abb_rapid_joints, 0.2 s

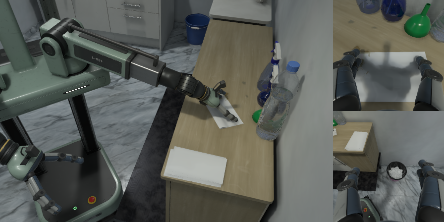R joints -3 98 16 40 -62 35, 610 0 1101, 53 60 -60, 76 -65 3, 126, tips 0 -75 146, 12 74 147, -12 74 147. L joints 39 81 90 -41 -46 144, 483 665 947, 17 74 -65, 96 -27 -6, 124, tips 0 71 145, 12 -70 147, -12 -70 147. Torso joints 677. Camera 1062 33 1749, -60 36 -71, 50 86 1
T_ROB_R: MoveAbsJ [-3.3,98.0,16.5,40.0,-61.8,35.2], vmax, fine, tool0;
T_ROB_R: g_MoveTo 126.1;
T_ROB_R: Set_thumb [0.0,-74.9,145.6];
T_ROB_R: Set_index [11.5,73.6,146.7];
T_ROB_R: Set_middle [-11.5,73.6,146.7];
T_ROB_L: MoveAbsJ [38.7,80.8,89.6,-41.0,-46.2,144.1], vmax, fine, tool0;
T_ROB_L: g_MoveTo 124.5;
T_ROB_L: Set_thumb [0.0,71.3,145.4];
T_ROB_L: Set_index [11.5,-70.1,146.6];
T_ROB_L: Set_middle [-11.5,-70.5,146.7];
Set_torso [677.4];

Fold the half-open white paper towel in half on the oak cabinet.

T_ROB_R: MoveAbsJ [-3.4,98.1,16.7,39.9,-61.8,35.4], vmax, fine, tool0;
T_ROB_L: MoveAbsJ [39.5,80.3,89.9,-40.7,-45.8,143.6], vmax, fine, tool0;
T_ROB_L: g_MoveTo 121.1;
T_ROB_L: Set_thumb [0.0,66.4,147.3];
T_ROB_L: Set_index [11.5,-70.4,146.5];
T_ROB_L: Set_middle [-11.5,-73.4,146.0];
